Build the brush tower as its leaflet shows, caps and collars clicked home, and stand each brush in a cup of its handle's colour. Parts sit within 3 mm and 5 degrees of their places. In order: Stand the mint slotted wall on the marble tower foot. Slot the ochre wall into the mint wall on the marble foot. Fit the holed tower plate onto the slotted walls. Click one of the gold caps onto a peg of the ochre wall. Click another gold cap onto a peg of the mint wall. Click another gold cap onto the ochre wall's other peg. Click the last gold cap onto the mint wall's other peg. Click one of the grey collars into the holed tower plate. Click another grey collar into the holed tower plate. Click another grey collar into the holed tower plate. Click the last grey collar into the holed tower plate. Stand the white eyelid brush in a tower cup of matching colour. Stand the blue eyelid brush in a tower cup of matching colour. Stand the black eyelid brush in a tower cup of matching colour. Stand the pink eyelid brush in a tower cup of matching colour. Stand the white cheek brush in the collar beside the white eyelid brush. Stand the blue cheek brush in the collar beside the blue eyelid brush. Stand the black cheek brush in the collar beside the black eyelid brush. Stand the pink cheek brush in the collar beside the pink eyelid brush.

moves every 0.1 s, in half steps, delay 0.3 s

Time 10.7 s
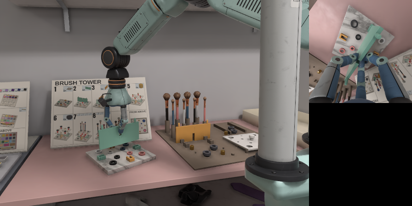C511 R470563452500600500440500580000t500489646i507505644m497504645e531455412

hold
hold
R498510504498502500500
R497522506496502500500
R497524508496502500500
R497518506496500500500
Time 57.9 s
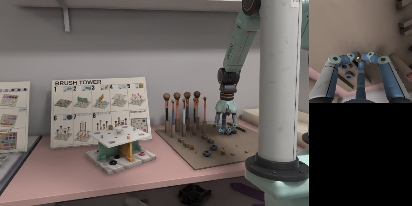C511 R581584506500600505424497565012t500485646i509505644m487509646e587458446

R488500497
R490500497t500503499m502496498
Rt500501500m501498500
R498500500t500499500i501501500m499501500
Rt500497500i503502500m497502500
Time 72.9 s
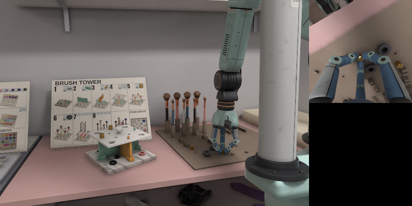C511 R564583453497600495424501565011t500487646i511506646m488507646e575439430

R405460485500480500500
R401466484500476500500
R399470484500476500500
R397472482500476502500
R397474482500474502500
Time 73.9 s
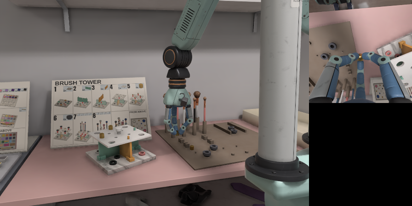C511 R519563446499600496406501534011t500487646i511506646m488507646e556432412

R405480485500480502500
R417484486500484502500
R435492488500490502500
R457500492500494502500
R474506496
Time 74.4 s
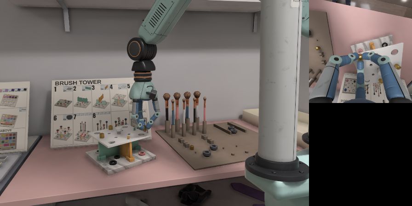C511 R491556442501600496401501512011t500487646i511506646m488507646e544437407

R488506499
hold
hold
hold
hold
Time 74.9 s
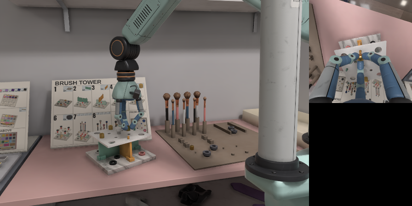C511 R480556440500600496400501506011t500487646i511506646m488507646e538442406

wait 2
R500502500
R500506500
R500510500502500500500
R502512498
R502512498
R500512500
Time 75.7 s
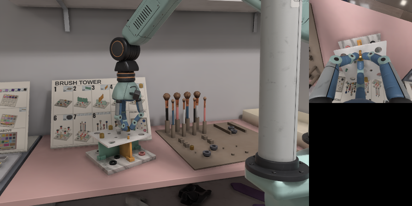C511 R480557440500600496400500506011t500487646i511506646m488507646e538442406

R500512500502500500500
R500512498
R500510498
R500510500
R500512502
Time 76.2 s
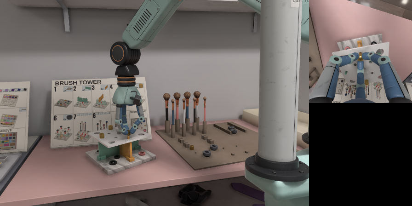C511 R480560440500600498400500506011t500487646i511506646m488507646e537443406

R500512500i489494494m513493493
R500510500
R500510500
R500512500
R500512500
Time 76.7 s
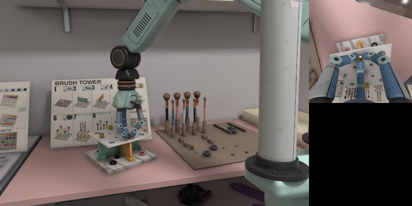C511 R480563439500600498400500506011t500487646i511506646m488507646e536444407

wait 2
R500504500t500505498i494496497m507496497
R500498500t500501500i499500500m501500500
Rt500498500i502501500m498501500
R500500500t500496500i503502500m497502500
hold
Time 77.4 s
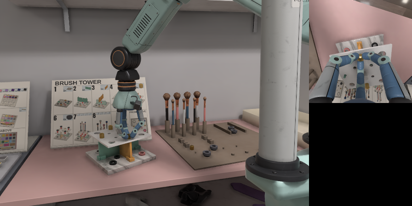C511 R480563439500600498400500506011t500487646i511506646m488507646e536445407

hold
R500482500t500496500i504502500m497501500
R504466502500504500500t500496500i504502500m497502500
R523466510500510500500
R546478521500516498500t500498501m498501501
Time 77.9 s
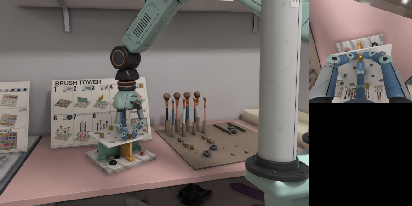C511 R480563439500600498400500506018t500483646i515508646m485509646e536445407

R569492533500524498500
R583504538500530500500i501501500
R589512539500534500500
R585516538500536498500
R581520536502538498500
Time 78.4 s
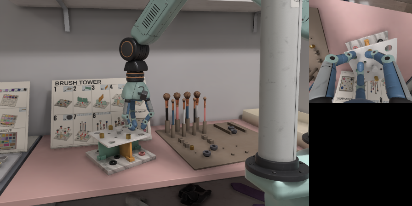C511 R489557444500600498402500519027t500479647i518510646m481511647e543438408

R579522536502538498500
R579522536500536498500
R581526538500536498500
R583530538502534498500
R581534536502532498500
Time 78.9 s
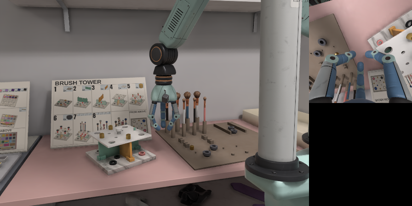C511 R512562454499600499414500551028t500478647i519511646m481511647e554435414

R569536531502526498500
R552536523500518500500
R529532513500510500500
R512524505
hold
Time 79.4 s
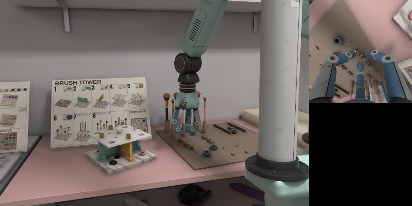C511 R534570463500600500433500574028t500478647i519511646m481511647e562437422

R500502500
hold
hold
hold
R498512500
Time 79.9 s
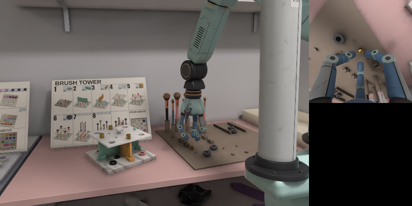C511 R538575465500600500437500577028t500478647i519511646m481511647e563440426

R498526500
R500534502500502500500
R500534502
R500528500
R500518498
R500510500
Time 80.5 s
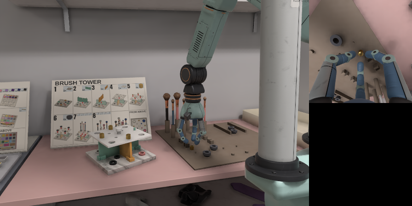C511 R538580465500600500437500578028t500478647i519511646m481511647e561443428

R500504500
hold
Rt500506500i497498501m505497500
hold
Rt500506500i496498500m505497500
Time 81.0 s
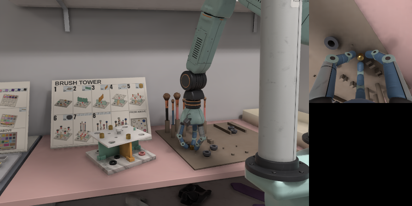C511 R538584465500600500437500578028t500478647i519511646m481511647e560446430

Rt500506500i495497500m505497500
Rt500506500i495497500m505497500
Rt500506500i495497500m505497500
Rt500503498i497498498m504498498
Rt500507496i492495495m509495495
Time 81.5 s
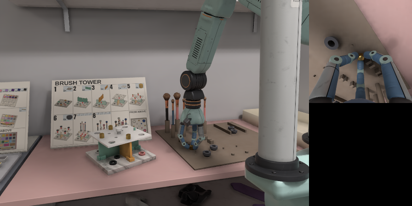C511 R538584465500600500437500578015t500486647i515509647m487507647e560446430

Rt500510494i487492492m514492491
Rt500511494i485492491m514492491
hold
Ri486492492
hold
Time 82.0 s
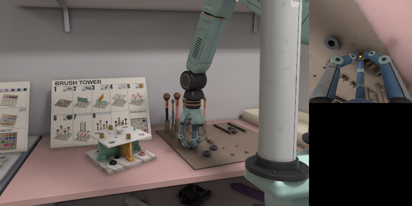C511 R538584465500600500437500578011t500488647i513508647m489506647e560446430

hold
R498484500500498500500
R492464499
R474452498500496500500
R450446497500492500500
R430446497500488500500
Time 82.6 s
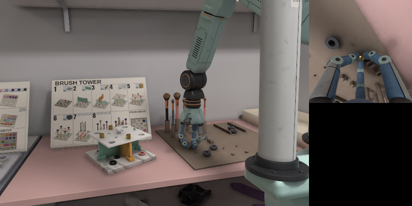C511 R537583465500600500437500578010t500488646i513508646m489506647e560445429

R416450496500486500500
R410456495500484500500
R408460495500482500500
R408462495498482500500
R408464495498484500500
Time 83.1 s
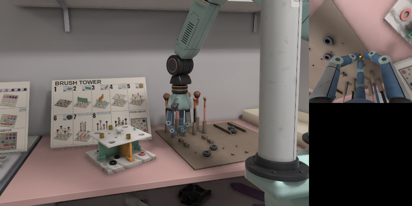C511 R523569465500600500431500572010t500488646i513508646m489506647e557440422

R410468493500486502500
R416472494500488502500
R426478495500490502500
R442486496500492500500
R462496498
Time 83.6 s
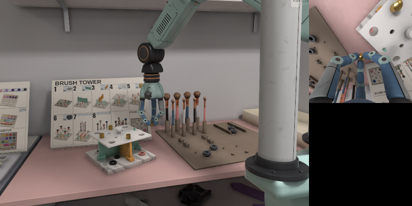C511 R498559464501600500420501560010t500488646i513508646m489506647e547443417

R478504500500498502500
R492504501
R498502500
hold
R500500500
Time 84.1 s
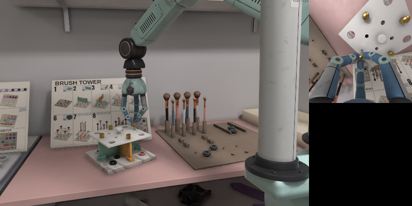C511 R484556463500600500417501555010t500488646i513508646m489506647e540448416

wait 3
R500502500
R500508500
R500512500
R500512500
R500510500
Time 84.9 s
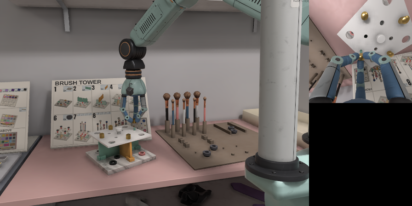C511 R483556463500600500417500555010t500488646i513508646m489506647e540448416

R500510500
R500512500
R500512500
R500512500
R500512500
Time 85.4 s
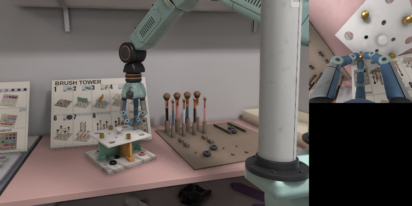C511 R483559463500600500417500555010t500488646i513508646m489506647e539450417

R500510500
R500510500
R500512500
R500512500
R500512500
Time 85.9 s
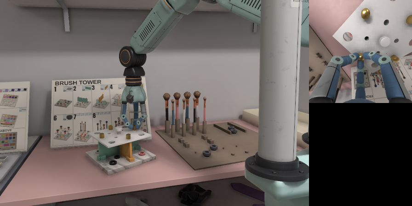C511 R483563463500600500417500555010t500488646i513508646m489506647e538452417

hold
hold
R500504500t500509495i488493493m512494493
R500500500t500504498i494497497m506497497
R500500500t500499500i501500500m499500500
R500500500t500498500i502501500m498501500
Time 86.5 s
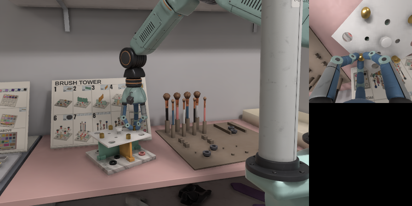C511 R483564463500600500417500555010t500488646i513507646m489506646e538452418

Rt500496500i504502500m496502500
Rt500493500i505503500m495503500
hold
Ri501500500
R500496500t500494500i503502500m495503500
R502482500t500491500i506504500m492505500
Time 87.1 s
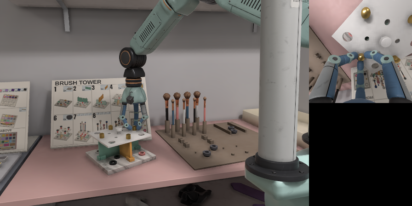C511 R483563463500600500417500555021t500482646i518510646m484509646e538452418

R508466501500502500500
R530466501500506500500
R558476502500510500500
R584492504500514500500
R602504504500516498500
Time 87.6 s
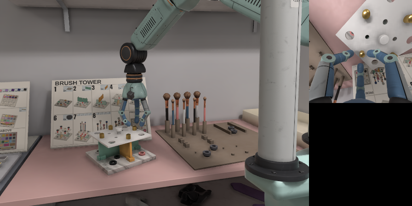C511 R485559463500600500417500556039t500472647i524514646m476514646e540450417

R608512502500518498500
R608516504500522500500
R610520505500524500500
R610522505500522498500
R608524502498522498500
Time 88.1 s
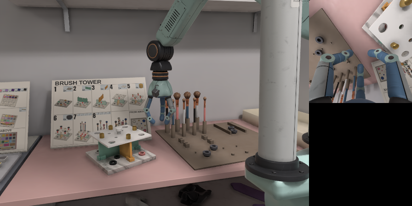C511 R510559464499600500427500568042t500471647i525515647m475514647e552438417

R608526502498522498500
R606528504500520498500
R600532504500518498500
R584534502500514498500
R564536502500510498500
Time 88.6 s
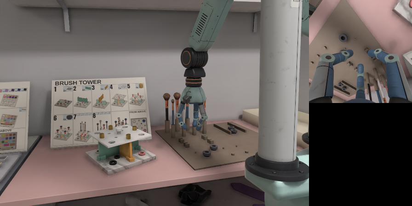C511 R541565464500600500443500582042t500471647i525515647m475514647e566433420

R538532500
R516526500500502500500
R504514500
hold
R500500500
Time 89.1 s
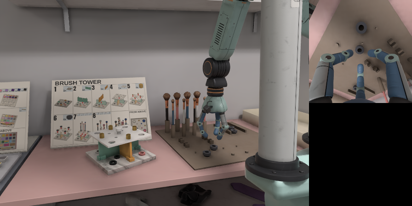C511 R558574465500600500451500587042t500471647i525515647m475514647e574435426

hold
hold
R500512498
R500524496
R498534496
R498536498
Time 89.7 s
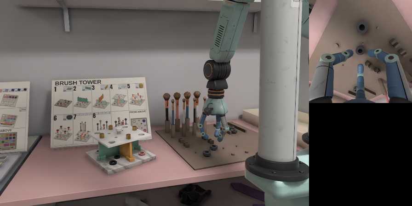C511 R559576465500600500451500587042t500471647i525515647m475514647e574436427

R500528500
R500518500
R500510500
hold
hold
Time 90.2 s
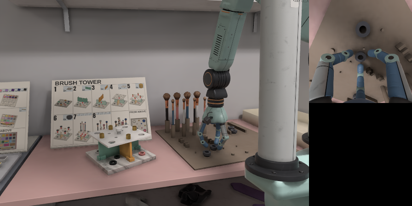C511 R558584464500600499451500587042t500471647i525515647m475514647e572442431

Rt500505500i496497500m504498500
hold
Rt500505500i496497500m504498500
Rt500505500i496498500m504497500
Rt500505500i496498500m504497500
Rt500505500i496498500m504497500
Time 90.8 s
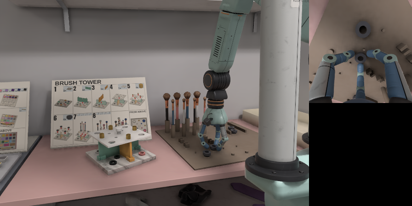C511 R558584464500600500451500587036t500475647i523513647m477513647e572443432

Rt500505500i496498500m505498500
Rt500502499i497498499m503498499
Rt500506497i492495496m508495496
Rt500510495i487492493m513492493
Rt500511495i486492492m514492492
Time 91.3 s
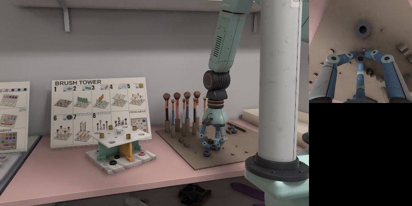C511 R558584464500600500451500587026t500480647i519511647m482511647e572443432

Ri487493493
Ri487494494
Rm513493493
hold
hold
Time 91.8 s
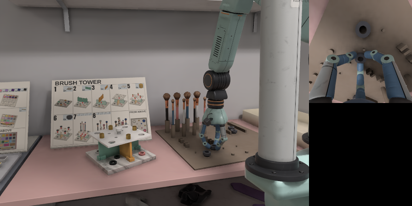C511 R558584464500600500451500587023t500481646i517509646m482510646e572443432

R498482500
R492464499500498500500
R468454497502494500500
R444454495500492500500
R422454495500488500500
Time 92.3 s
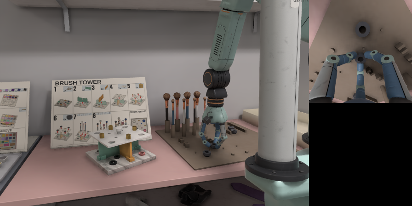C511 R558582464500600500451500587023t500481646i517510646m482510646e572442431

R408460493500486500500
R402464491500484500500
R402468491498482500500
R400472490498482500500
R400474490500482502500
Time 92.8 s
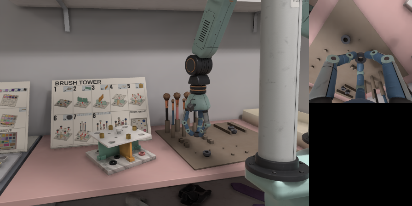C511 R539570463500600500442500582023t500481646i517510646m482510646e566435422

R398474492500482502500
R400474490500480502500
R400474490500480502500
R402474493500480500500
R402474493498480500500
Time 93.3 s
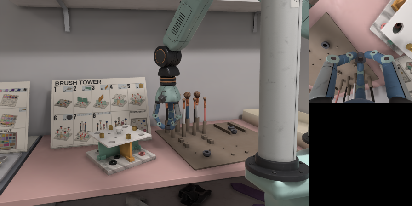C511 R512562460500600500429500570023t500481646i517510646m482510646e554437417

R400474490500480502500
R400476490500482502500
R400476490500482502500
R400482492500484502500
R402486491500484500500
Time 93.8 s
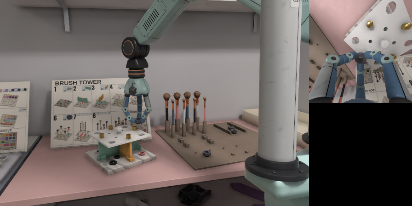C511 R484555458500600500417500555023t500481646i517510646m482510646e542444414

R404496491500486500500
R414510492500490502500
R436526496500492502500
R460536498502494502500
R480534500
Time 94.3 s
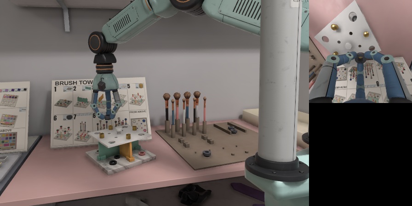C511 R457551456501600499410501543023t500481646i517510646m482510646e528460412

R494526499
R500514500
hold
hold
hold
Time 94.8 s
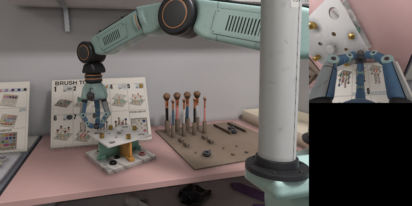C511 R449559455500600500408500540023t500481646i517510646m482510646e521475412

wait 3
R500502500
R500508502
R500512502
R500512500
R500510500
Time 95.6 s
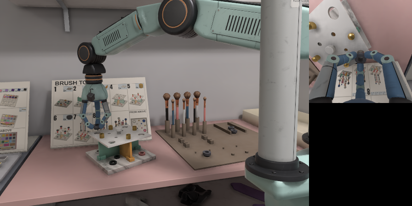C511 R449559455500600500408500540023t500481646i517510646m482510646e521475412

R500512500
R500512502
R500512500
R500508500
R500504500
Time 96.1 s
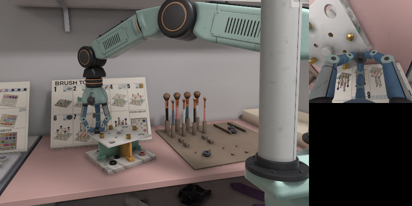C511 R449563455500600500408500540023t500481646i517510646m482510646e521477412

hold
hold
Rt500507497i492496497m509494496
Rt500502499i498499499m502499499
Rt500498500i501501500m499501500
Rt500496500i503502500m497502500
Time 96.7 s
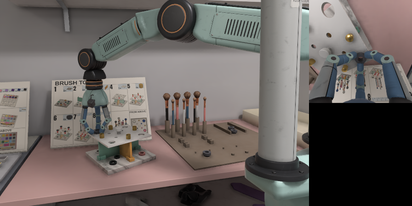C511 R449564456500600500408500540023t500481646i517510646m482510646e520478412

Rm497502500
hold
Rt500499500
hold
R500496500
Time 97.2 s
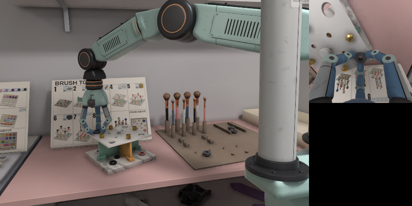C511 R449564456500600500408500540031t500477646i520512646m479512646e520478412

R500488500
R500482500t500504500i496498500m504498500
R500486502
R500492502t500504500i496498500
Rt500504500i496498500m504498500
Rt500504500i496498500m504498500
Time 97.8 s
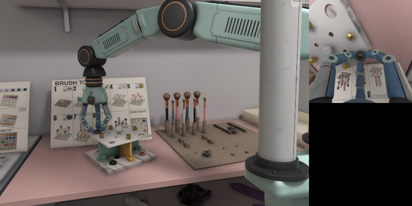C511 R449561456500600500408500540029t500479646i519511646m480512646e521477412

R500502500t500504500i496498500m504498500
Rt500504500i496497500m504498500
R500502500t500504500i496497500m504498500
R500504500t500504500i496497500m504498500
R500506500t500504500i496498500m504498500
